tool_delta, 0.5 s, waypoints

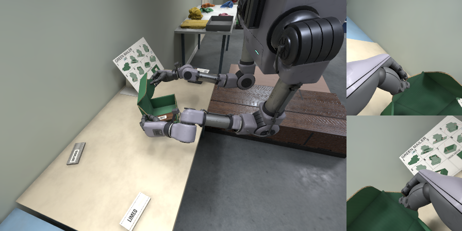R -169 528 853, -75 25 -61, -63 -1 77, 0, tips 15 41 124, 21 53 126, 5 52 124, -11 50 121, -28 48 109. L -161 530 562, -39 23 89, 92 0 40, 0, tips 16 -41 124, 21 -54 125, 5 -52 125, -11 -48 121, -28 -49 109. Base. Camera 714, -5 68 73, 100 7 0

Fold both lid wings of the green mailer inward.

R500485498502503499500t505536479i498475488m500491496r500495498l500501500 L499522491502507501500t504464480i498521490m500512494r500502499l499499500 B500500500
